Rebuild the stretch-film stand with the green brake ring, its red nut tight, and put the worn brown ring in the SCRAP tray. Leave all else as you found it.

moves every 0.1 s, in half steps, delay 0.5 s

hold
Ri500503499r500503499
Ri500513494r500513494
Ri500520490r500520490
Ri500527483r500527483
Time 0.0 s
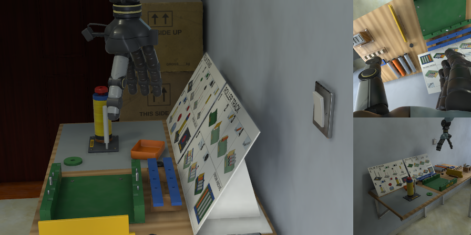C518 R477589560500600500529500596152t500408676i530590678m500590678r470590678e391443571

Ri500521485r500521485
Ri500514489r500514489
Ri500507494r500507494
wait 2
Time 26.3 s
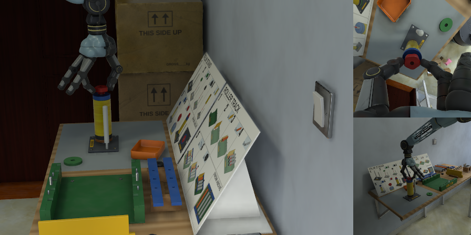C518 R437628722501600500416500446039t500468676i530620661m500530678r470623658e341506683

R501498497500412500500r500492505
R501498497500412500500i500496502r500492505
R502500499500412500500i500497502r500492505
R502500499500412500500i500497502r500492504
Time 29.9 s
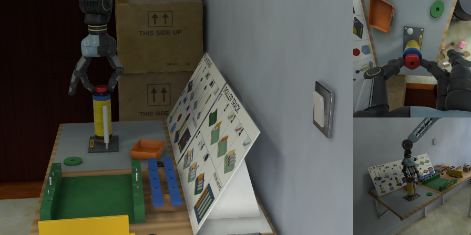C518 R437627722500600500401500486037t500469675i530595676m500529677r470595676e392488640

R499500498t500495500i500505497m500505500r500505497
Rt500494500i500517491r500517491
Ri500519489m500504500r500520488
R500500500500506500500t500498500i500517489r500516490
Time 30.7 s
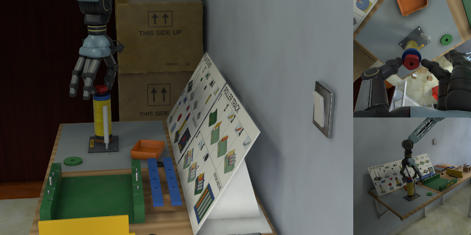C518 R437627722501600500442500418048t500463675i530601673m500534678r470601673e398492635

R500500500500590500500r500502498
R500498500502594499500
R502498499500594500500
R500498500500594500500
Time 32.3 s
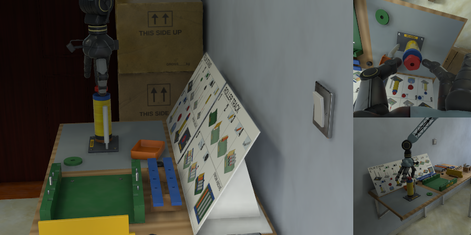C518 R437627722500600500483500599052t500461675i530624657m500536678r470624657e379485653

R498500501500594500500
R501500497500594500500
R501500497500594500500
R500500500499594498500
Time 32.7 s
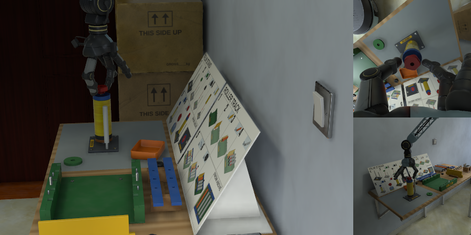C518 R437627722499600500554500584052t500461675i530624657m500536678r470624657e373485658

R498500501499594498500
R498498501502592499500
R499498498502592499500e471514525
R500500500500592500500
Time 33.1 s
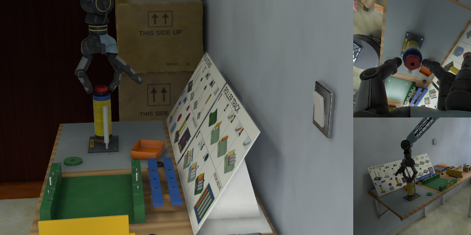C518 R437627722499600500593501536052t500461675i530624657m500536678r470624657e366487664

R498500501500590500500
R500500500500590500500
R501498497500590500500
R502500499500590500500e475522520
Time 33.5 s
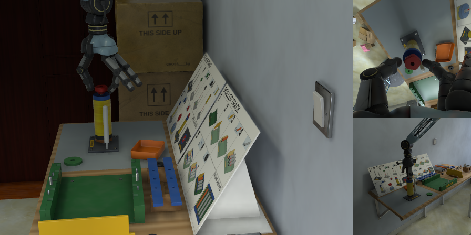C518 R437627722500600500591500457052t500461675i530624657m500536678r470624657e361489668

R500500500500588500500
R500500500499586498500
R499498498500586500500t500503500m500497500
R499500498500588500500t500504500m500496500e468530521
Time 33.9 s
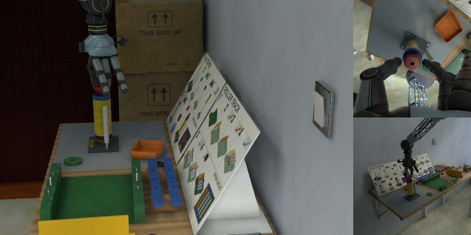C518 R437627722500600501542501409052t500461675i530624657m500536678r470624657e355492673

R500500500500586500500m500496500e450554533
R497500502500570500500t500504500m500496500e452552529
R499500503502550499500t500504500m500496500
R503498498502526499500t500504500m500496500
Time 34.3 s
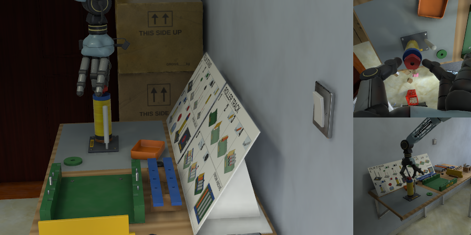C518 R437627722500600500477500403052t500461675i530624657m500536678r470624657e350496677

R502500496500508500500t500504500m500500501
Rt500501500m500497500
Rt500509498i500496504m500484495r500496504
R499500498500498500500t500516495i500493506m500472490r500493506
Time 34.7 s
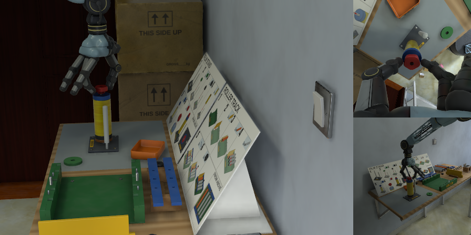C518 R436627722500600500425500434044t500465675i530624657m500532678r470624657e341505682

R499500498500478500500t500520493i500493506m500468487r500493506
R500500500500452500500t500521493i500492506m500468487r500492506
R499500498500432500500i500492506m500469488r500492506e525466483
R499498498499418498500i500492506r500492506e545446470
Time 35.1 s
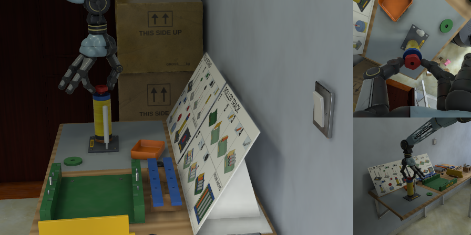C518 R437627722500600500417500444040t500468676i530624657m500531678r470624657e341506682

R500498500500412500500i500492505r500492505
R499498498500412500500i500493505r500492505
R500498500500414500500i500495503r500492505
R500498500500412500500i500496502r500492505
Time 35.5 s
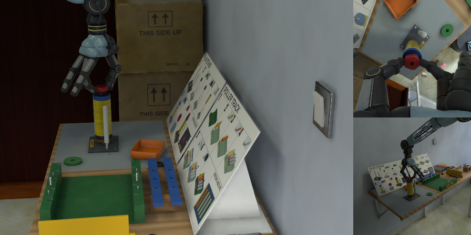C518 R437627722500600500428500431036t500469675i530617664m500528677r470617663e342505682

R499498498500410500500i500499500m500468488
R499500498500410500500i500498501e521486485
R500500500500410500500i500496502r500499500
R500498500500410500500
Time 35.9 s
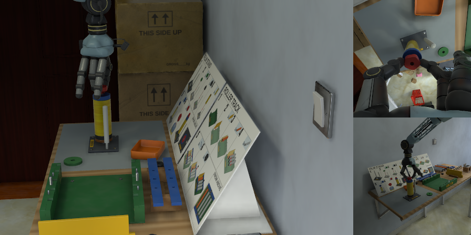C518 R437627722500600501484501401036t500469675i530607671m500528677r470607670e350496676

R499500498500410500500
R500500500500408500500i500497501r500497501
R500500500498406501500
R499500498498406501500i500497501r500496501
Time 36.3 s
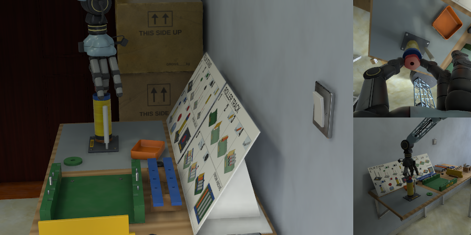C518 R437627722500600501549500413036t500469675i530604672m500529677r470599675e355492673

R499500498500406500500i500497501e524490481
R499500498500406500500
R499500498500406500500
R499500498500406500500
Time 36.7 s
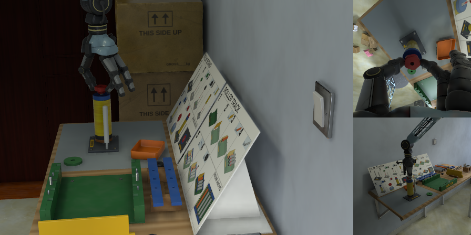C518 R437627722500600501593500464036t500470675i530599675m500529678r470598675e361489668

R499500498500404500500
R499500498498402501500
R499500498498402501500
R497500499499402503500e526500477
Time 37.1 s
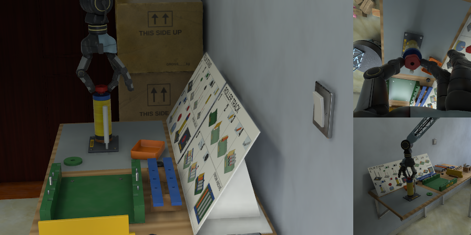C518 R437627722500600500594500534036t500470675i530595676m500529678r470594676e366487664

R497500499501402502500
R497502499500402500500
R496500498500402500500
R496500498498402501500
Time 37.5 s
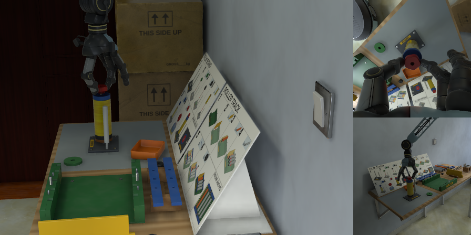C518 R437627722500600500548500588036t500470675i530595676m500529678r470594676e373485658

R496502498498404501500
R496502498500406500500
R496502498500406500500
R498502497498406501500
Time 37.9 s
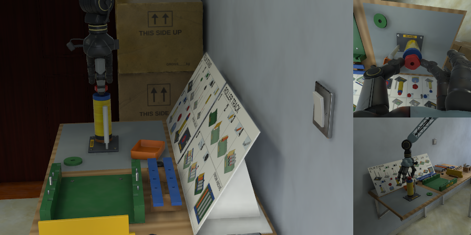C518 R437627722500600500476500597036t500470675i530595676m500529678r470594676e379485653

R498502497498406501500e523510479
R498502497500406500500
R496502498500406500500
R498502497500408500500
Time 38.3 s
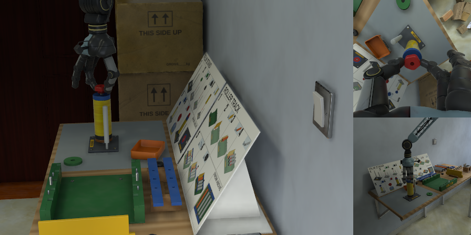C518 R437627722500600500423500563036t500469675i530595676m500529678r470594676e385486646

R498502497498408501500
R498500497498418501500
R498496497500440500500
R498494497500464500500
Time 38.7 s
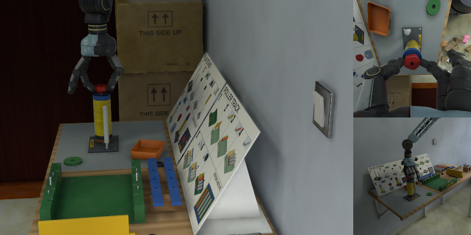C518 R437626722501600500401501488036t500469675i530595676m500528678r470594676e391487641

R499494498500486500500
hold
R499498498
hold
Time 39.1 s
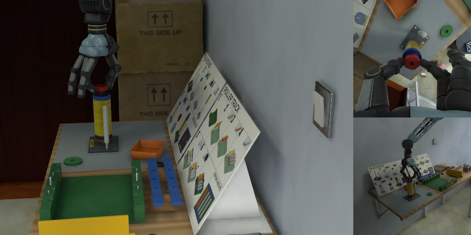C518 R437626722500600500430500429036t500469675i530595676m500528678r470594676e396490636

hold
R499480498
R499462498t500516495m500474490
R498454497500508500500t500513496m500477492
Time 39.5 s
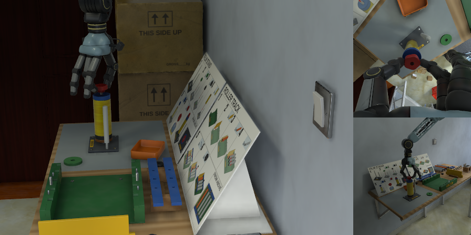C518 R437626722501600500442500418036t500469675i530595676m500528678r470594676e397491635

R493462497500520500500t500511497m500480494
R479478503500536500500t500510498m500482495
R456496508501552502500t500510498m500484495
R432514511500564500500t500509498m500485495
R418528512500570500500t500509498m500486496e447474548
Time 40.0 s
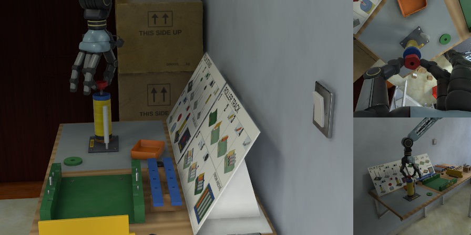C518 R437622722501600500442501419036t500469675i530595676m500528678r470594676e397488634

R415538514500574500500t500508498m500487496
R417542513498576501500
R432554508498578501500m500488496
R452572506500580500500
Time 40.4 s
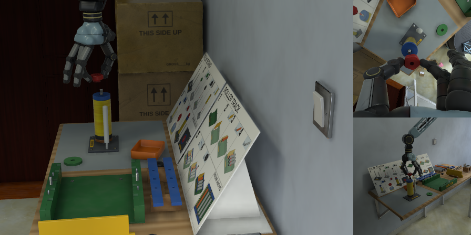C518 R434617722501600500427501432037t500468675i530595676m500528678r470594676e393481635

R474588504500580500500
R489598502500580500500
R500602500502580499500m500488497
R499602498502578499500
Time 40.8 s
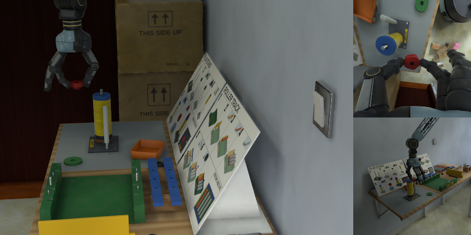C518 R414625725500600500401500486037t500468676i530595676m500528678r470594676e382478646

R499592498502572499500
R500582500500562500500e476566538
R502564499500542500500e483554526
R500548500501520497500e495542515
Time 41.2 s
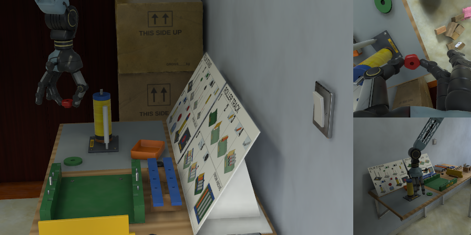C518 R408643726500600499411500545037t500468676i530595676m500529678r470594676e375487657

R502532499501508497500e500526504
R499520498502502499500t500507498m500489497e498514504
R497512499t500503499m500495499e503510501
R497508499t500499500m500500501e503506498
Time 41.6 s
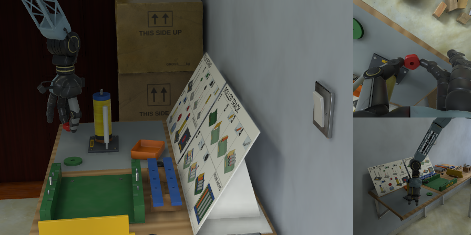C518 R407661726499600499443500582038t500468676i530595676m500529678r470594676e371503666

Rm500501500e498502501
Rt500499500
Rt500499500m500501499
Rt500498500i500502499m500503500r500502499
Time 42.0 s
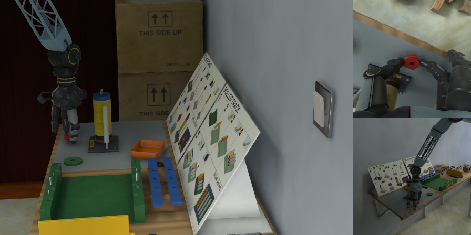C518 R408671726500600499456501590038t500468676i530595676m500529678r470594676e370509668

Rt500494500i500507497m500507500r500507497
Rt500495500i500518490m500507500r500515492
Rt500497500i500520488m500507500r500521488
Ri500518488m500505500r500519488
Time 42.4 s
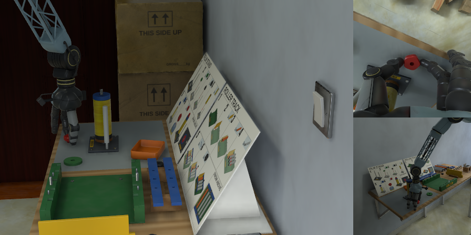C518 R407672726500600499456501590040t500466676i530595676m500530678r470594676e370510668

R500484500i500513491r500514490
R500460500t500498500i500508494m500504500r500508493
R502430499500510500500t500494500i500504496m500504500r500505496
R505408497500522500500t500492500m500505500r500503497
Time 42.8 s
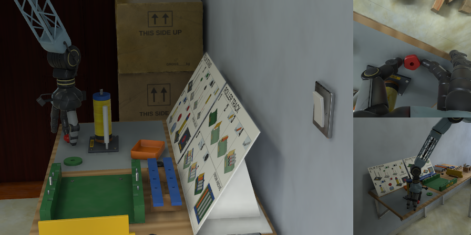C518 R407672726500600500456500590049t500462676i530603672m500535678r470601673e370510668

R514396496500534500500
R526396496498540501500
R541402494498542501500
R558410491498542501500r500503497
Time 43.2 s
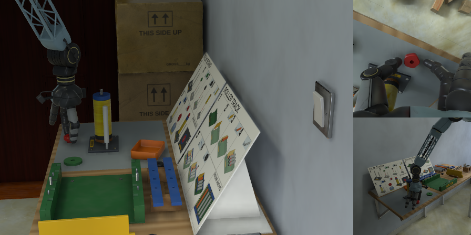C518 R407669726500600500456500590055t500461676i530623659m500540678r470621660e370507667

R572422487501542502500i500501500r500503497
R581436486501540502500r500503497e516486483
R579454487498534501500r500506494
R563470492498526501500
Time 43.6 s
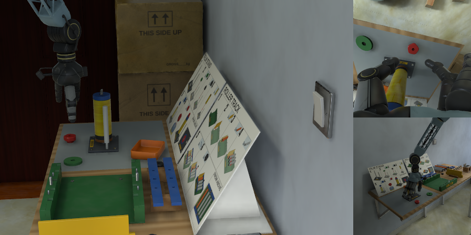C518 R410648726500600500477500597067t500454676i530624657m500544678r470620661e368490664

R544484492500516500500
R529490494500510500500
R516494495
R508496498499502498500
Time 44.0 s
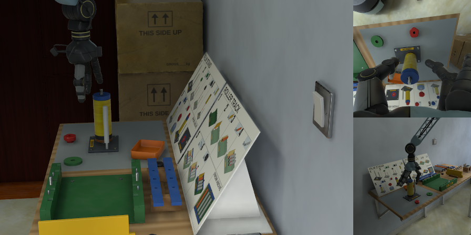C518 R423632724500600500505500600067t500454676i530625656m500545678r470618663e369482660

R504498500
hold
hold
R502522499502502499500
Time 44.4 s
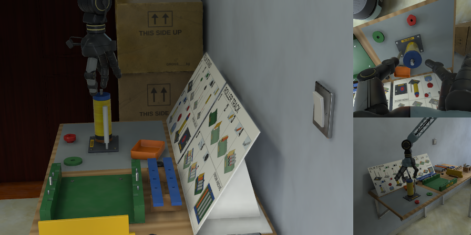C518 R436626722499600500523501597067t500454676i530625657m500545678r470619662e373484658

R502546499
R501560497
R500558500t500502500m500499500
R500542500502500499500t500505500m500495500
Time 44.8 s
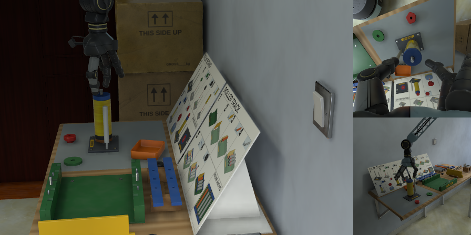C518 R437626722500600499524501597067t500454676i530625657m500545678r470619662e373485658

R500526500
R499514498t500505500m500495500
R499508498t500505500m500496500
Rt500505500m500496500
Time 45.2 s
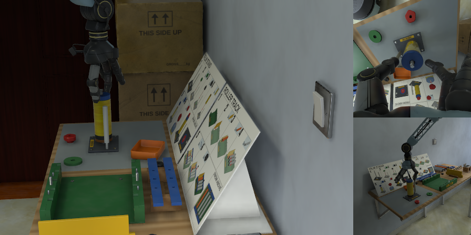C518 R437634722500600500525500597067t500454676i530625657m500545678r470619662e374490659

Rt500501500m500496500
Rt500503499i500499501m500494499r500505495
Rt500511497i500495504m500483496r500502498
Rt500519495i500493506m500473492r500498501
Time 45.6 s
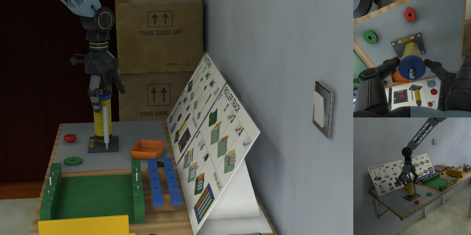C518 R437641722500600500525500597059t500458676i530625657m500540678r470619662e376495660

R499494498t500520495i500493506m500471491r500495504
R499488498t500520495i500492506m500471491r500495504
R500472500i500492506r500497502
R500456500i500492506r500498502
R500432500i500492505m500470491r500498501
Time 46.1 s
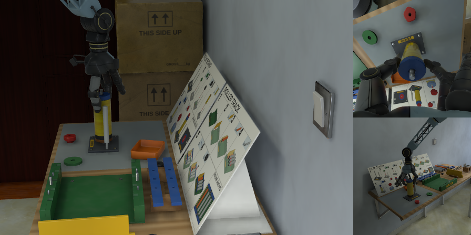C518 R437642722500600500525500597053t500461675i530622660m500537677r470617663e376495660

R499412498i500492505r500498501
R499396498e479434485
R499390498i500494503e476434484
R498392501e480438482
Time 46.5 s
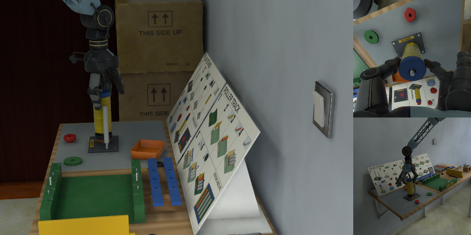C518 R437638722500600500525499597051t500462675i530613667m500537677r470610669e375493660

R500400500e481444481
R501420497i500496502r500505497e485458483
R501442490e491468485
R504468472499504503500i500496502e497472483
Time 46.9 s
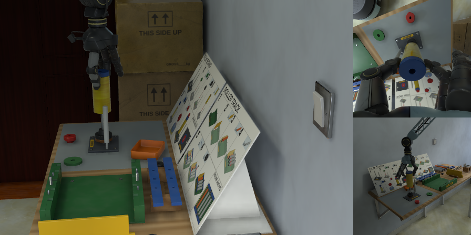C518 R437619722501600501524499597051t500462675i530604672m500537677r470603673e372481657

R508486448499510503500e503472477
R514502422500516500500
R516514402500518500500
R517526396500520500500
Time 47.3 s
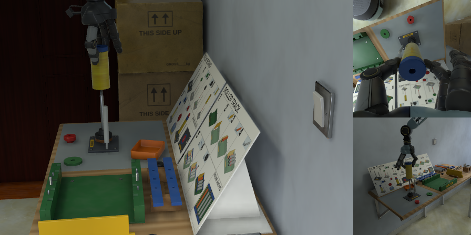C518 R437600721501600501524499597051t500462675i530599675m500537677r470604673e368469652

R517540401498522501500
R515556412498524501500
R511570421500524500500
R509584434500524500500
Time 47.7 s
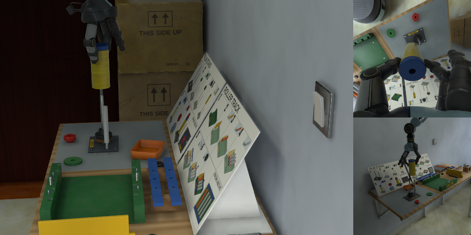C518 R439598711500600501531499595051t500462675i530596676m500537677r470608671e368462647

R507592449500524500500e528546511
R506600464499522498500
R504602476499520498500
R502594487500518500500
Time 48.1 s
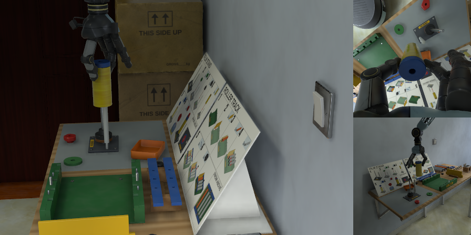C518 R443608689500600500548500588051t500462675i530596676m500537677r470608671e372459641

R500584493500514500500
R499566498502508499500
R498548501502504499500
R500528500
